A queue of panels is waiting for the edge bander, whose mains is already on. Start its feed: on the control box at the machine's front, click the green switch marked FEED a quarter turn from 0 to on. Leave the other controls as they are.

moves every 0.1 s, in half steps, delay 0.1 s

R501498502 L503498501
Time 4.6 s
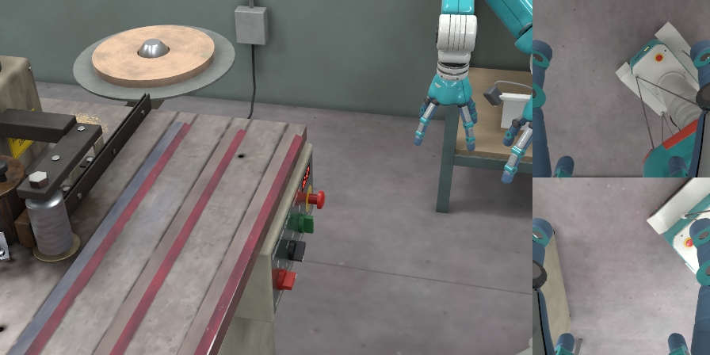C535 R583709577499600500550500413126t500427623i572500623m500572623r428500623e604639645 L600668487500600500450500587126t500573623i573500623m500427623r427500623e651629438

Re495508504
R502496499e488522509
Re485530510 L500496500
R497500499t500506500i494500500m500494500r506500500e476544511
R488504490501500504500t500512500i488500500m500488500r512500500e443584507
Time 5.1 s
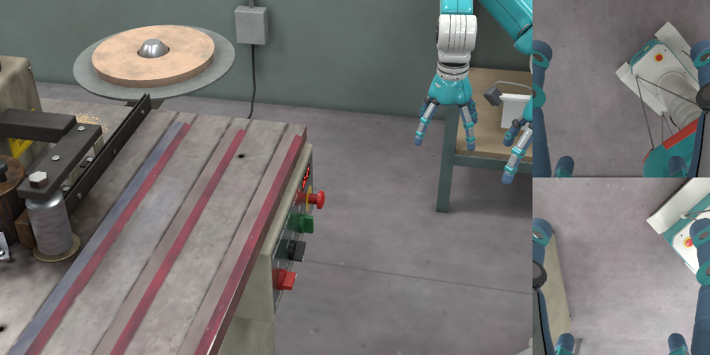C535 R583709577500600500550500413126t500428623i572500623m500572623r428500623e602643646 L600668487500600500450500587126t500573623i573500623m500427623r427500623e651629438

R480510476502500510500e419608490
R471514464504498516500t500509499i490500499m500490499r510500499e412608465
R463518459506500521500t500506500i490500500m500490500r510500500e419592450
R457520454507500529500t500506500i489500500m500489500r511500500e424572435
R457520454508500533500t500506500i488500500m500488500r512500500
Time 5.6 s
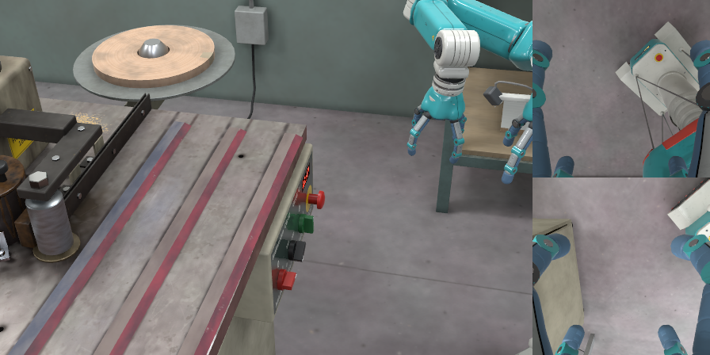C535 R575713569487599503549509414100t500442623i556500623m500556623r444500623e583667641 L600668487500600500450500587126t500573623i573500623m500427623r427500623e651629438

R457522454509498535500t500506500i489500500m500489500r511500500e447544428
R455522455509498535500t500507500i489500500m500489500r511500500e457524437
R456522457507500536500t500508500i490500500m500490500r510500500e466508438
R454522458507500536500t500508500i495500500m500495500r505500500e470502439
R451524461509500535500t500509500i495500500m500495500r505500500e472500444
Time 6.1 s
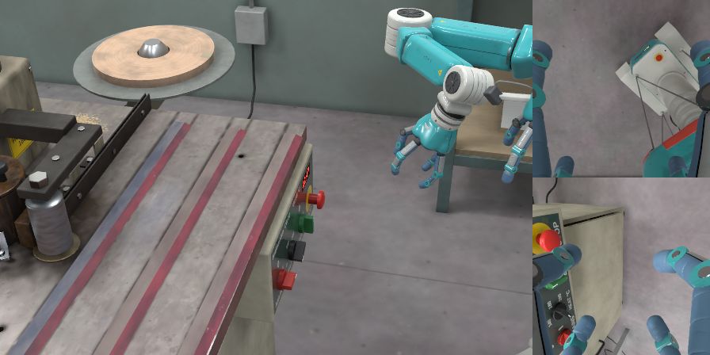C535 R562720557456589511543532415074t500453623i540500623m500540623r460500623e570677623 L600668487500600500450500587126t500573623i573500623m500427623r427500623e651629438

R450526464509500535500i499500500m500499500r501500500e477498440
R450526466507498536500t500507499i486500497m500486497r514500497e481496445
R449524468507498536500t500503500i499500500m500499500r501500500e484494446
R444526472509500535500t500508499i489500498m500489498r511500498e485504450
R442526477509500535500t500501500i505500501m500505501r495500501e490518452
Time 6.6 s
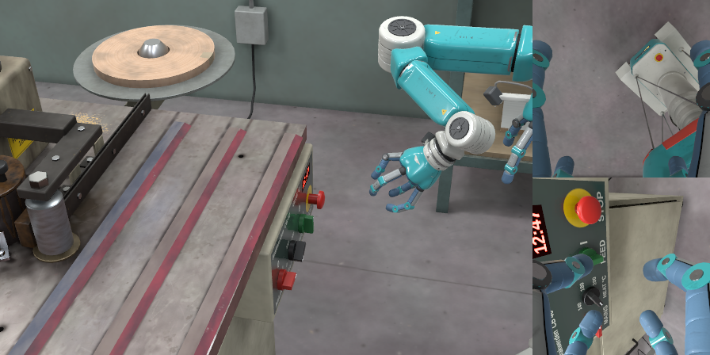C535 R547727548430569518529551419057t500462623i532500623m500532623r468500623e564676608 L600668487500600500450500587126t500573623i573500623m500427623r427500623e651629438

R444528483509498535500
R447526490508498533500
R454520498508500531500
R467514502506500528500
R480508503503498520500
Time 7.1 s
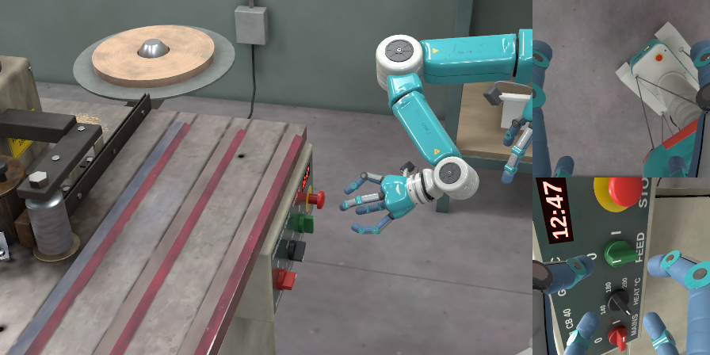C535 R533733545413543523511564424060t500463623i536500623m500536623r464500623e562682598 L600668487500600500450500587126t500573623i573500623m500427623r427500623e651629438

hold
R501498502501500502500
hold
Ri499500500m500499500r501500500
R492510501501500508500t500504500i495500500m500495500r505500500
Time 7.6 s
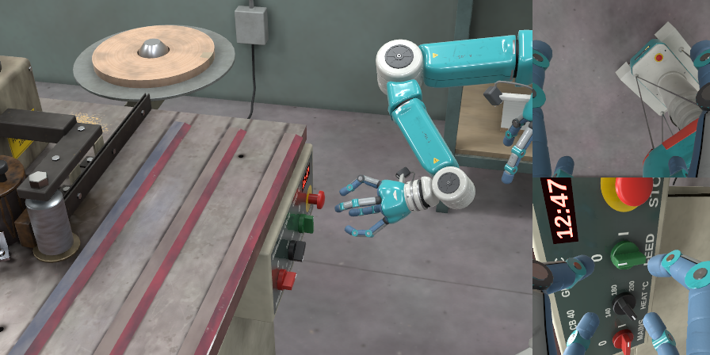C535 R531734545410537523508566425060t500463623i536500623m500536623r464500623e562684597 L600668487500600500450500587126t500573623i573500623m500427623r427500623e651629438

R475532503505502519500
R461546504506502528500t500504500i495500500m500495500r505500500
R452546508508502531500t500504500i495500500m500495500r505500500
R449532511508502531500t500504500i495500500m500495500r505500500
R449518513507502529500t500504500i495500500m500495500r505500500
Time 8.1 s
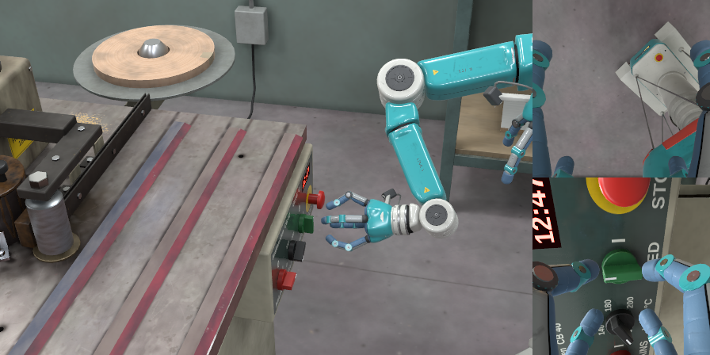C535 R522743546405516526492570429049t500469623i530500623m500530623r470500623e563692592 L600668487500600500450500587126t500573623i573500623m500427623r427500623e651629438

R459508511507500523500t500504500i495500500m500495500r505500500
R473502508504500516500t500504500i495500500m500495500r505500500
R486496503501500508500t500504500i495500500m500495500r505500500
Rt500504500i495500500m500495500r505500500
Rt500504500i495500500m500495500r505500500
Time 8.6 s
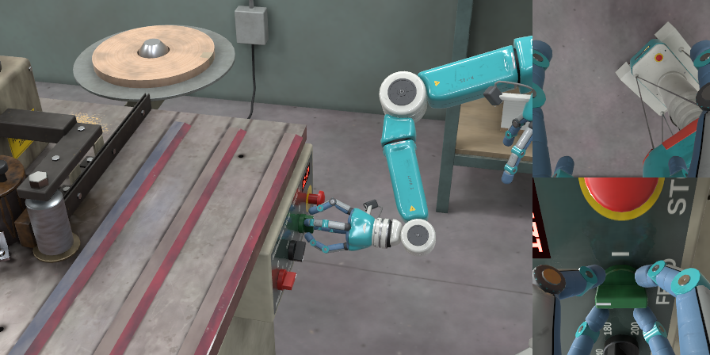C535 R513745548404500528480570432036t500475623i523500623m500523623r477500623e564697589 L600668487500600500450500587126t500573623i573500623m500427623r427500623e651629438

Rt500504500i495500500m500495500r505500500
Rt500504500i495500500m500495500r505500500
Rt500504501i495500500m500495500r505500500
R501498502487500505500t500504501i495500500m500495500r505500500e499502498
R501498502464500512500t500505500i495500500m500499500r501500500
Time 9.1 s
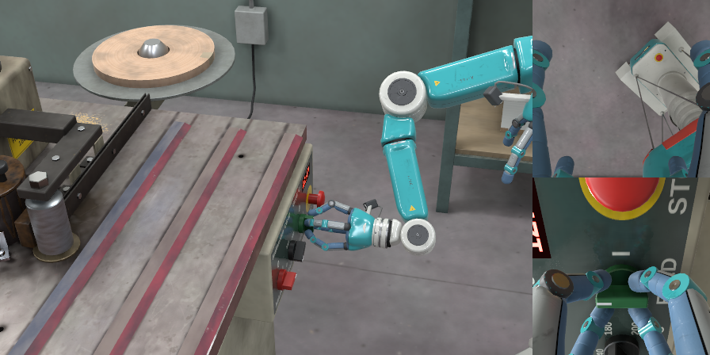C535 R514745548404500527480570431024t500481623i517500623m500517624r483500624e564697589 L600668487500600500450500587126t500573623i573500623m500427623r427500623e651629438

R501496502438500517500t500506500i494500500
R501496502416500521500t500506499i499500499
R500496500403500527500t500505500r501500499
R501496497397500529500t500505497i489500494m500489495r510500495e513532518
R501496497397500529500t500514491i475500485m500476486r524500486
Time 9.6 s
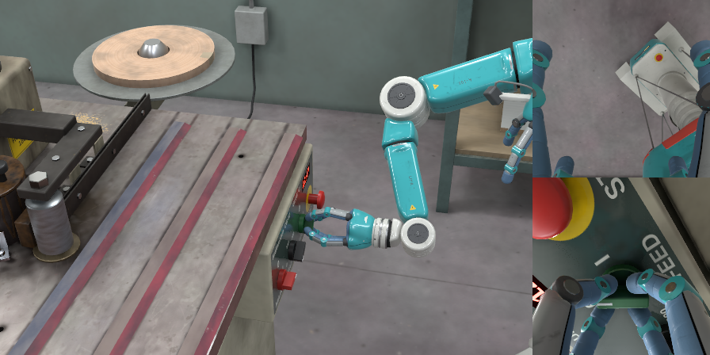C535 R513745549404499528472496404016t500487624i515500623m500516623r483500623e566705595 L600668487500600500450500587126t500573623i573500623m500427623r427500623e651629438

R501496497401500527500t500523484i465500474m500466475r534500476
R503494497417498523500t500524482i464500471m500467474r534500474
R503494497434498519500r533500475
R503494497457498512500t500523483
R503494497482500505500i465500472
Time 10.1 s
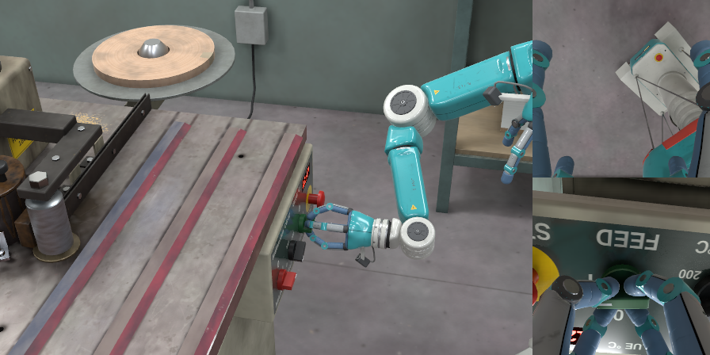C535 R513745549404499528480433428012t500488622i512500623m500514622r486500622e569711598 L600668487500600500450500587126t500573623i573500623m500427623r427500623e651629438

R503494497496500501500
hold
Rt500522485i466500474m500468476r531500477
R505494496t500511494i482500490m500483491r517500491
R507494495t500499500i500500501m500500501r500500501
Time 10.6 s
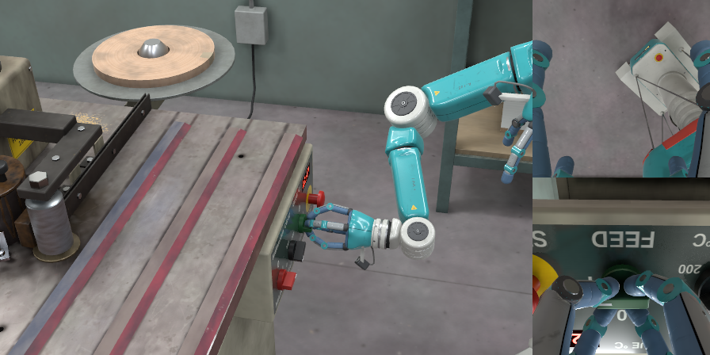C535 R513745549404499528481430431012t500488622i512500623m500514622r486500622e570712599 L600668487500600500450500587126t500573623i573500623m500427623r427500623e651629438

R513494495t500498500i502500500m500502500r498500500
R521494492t500498499i503500499m500503499r497500499e497496493
R536494488t500498499i503500499m500503499r497500499
R552494484t500492500i509500499m500509500r491500500
R566498481t500483501i518500500m500517501r483500501e512526491
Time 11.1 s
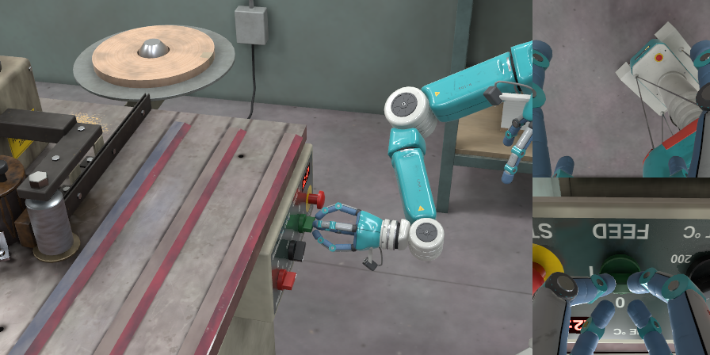C535 R519744547404499528481430431020t500484622i517500623m500517622r483500622e570712598 L600668487500600500450500587126t500573623i573500623m500427623r427500623e651629438

R575498478500498500500t500481501i519500500m500518501r482500501e540570504
R575496478e561596513
R563496485e560586507
R545496489501502502500e545556500
R522496496e523526498
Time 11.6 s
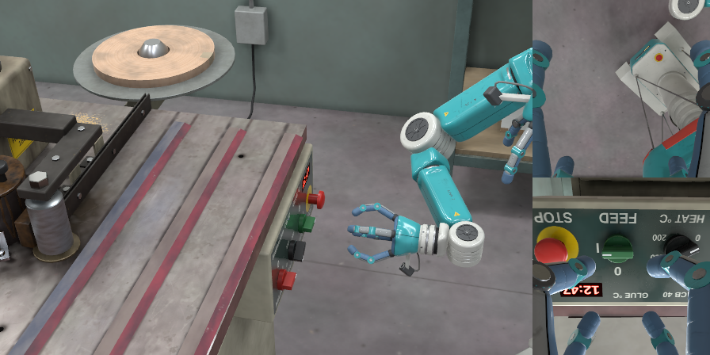C535 R536745542404500527480430431059t500464623i536500623m500536624r464500623e580729598 L600668487500600500450500587126t500573623i573500623m500427623r427500623e651629438

hold
hold
hold
hold
hold
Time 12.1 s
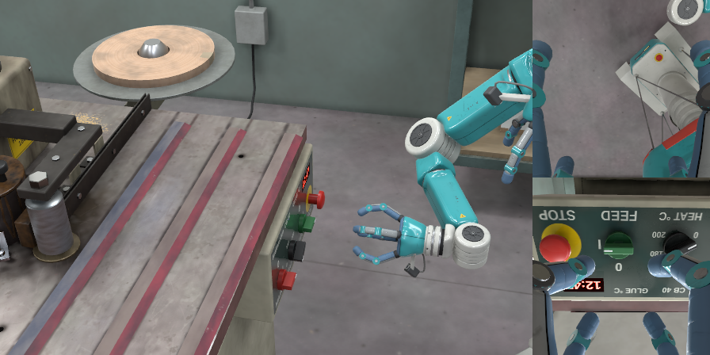C535 R538745541404500528480430431059t500464623i537500623m500536624r464500623e583732598 L600668487500600500450500587126t500573623i573500623m500427623r427500623e651629438

R503494501
hold
hold
hold
hold
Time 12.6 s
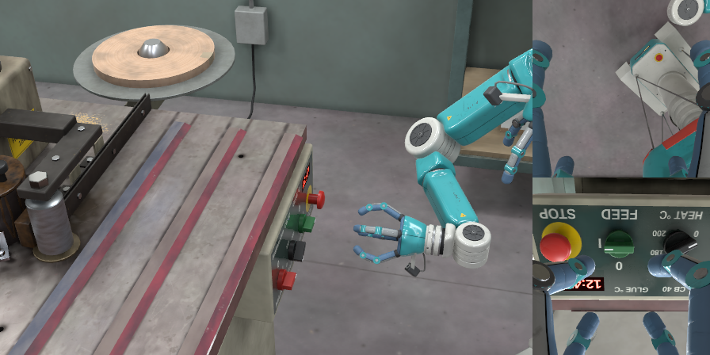C535 R538745541404500528480430431060t500464623i537500623m500536624r464500623e583732598 L600668487500600500450500587126t500573623i573500623m500427623r427500623e651629438

hold
hold
hold
hold
hold
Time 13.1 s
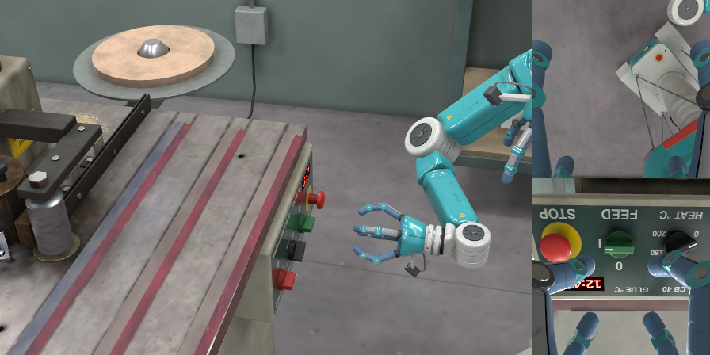C535 R538745541404499528480430431060t500464623i537500623m500536624r464500623e583732598 L600668487500600500450500587126t500573623i573500623m500427623r427500623e651629438

hold
hold
hold
hold
hold
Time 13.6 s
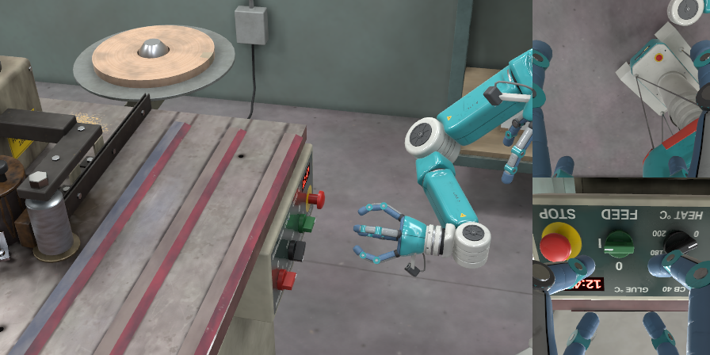C535 R538745541404500528480430431060t500464623i537500623m500536624r464500623e583732598 L600668487500600500450500587126t500573623i573500623m500427623r427500623e651629438

hold
hold
hold
hold
hold
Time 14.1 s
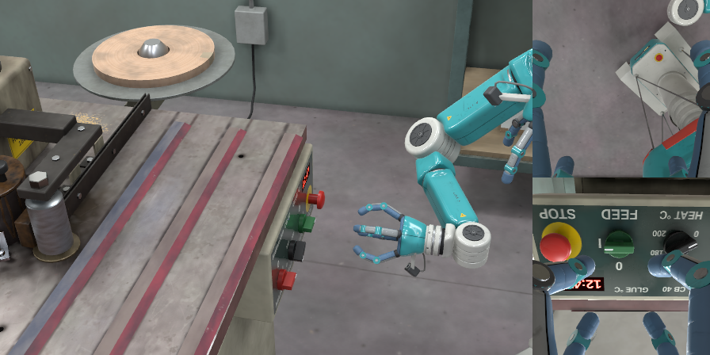C535 R538745541404500528480430431060t500464623i537500623m500536624r464500623e583732598 L600668487500600500450500587126t500573623i573500623m500427623r427500623e651629438

done
